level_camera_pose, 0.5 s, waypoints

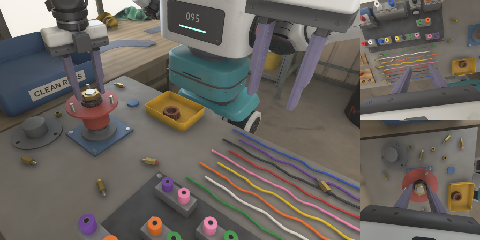R -228 332 535, -1 100 0, 79 0 61, 49. L 157 208 338, 0 100 0, -77 0 63, 56. Base. Camera 1326, 1 62 79, 100 -2 0
R443583384499600500579500561049 L539552334500600500423500563056 B500500500

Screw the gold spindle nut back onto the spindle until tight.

R443583384499600500547500588049 L539552335
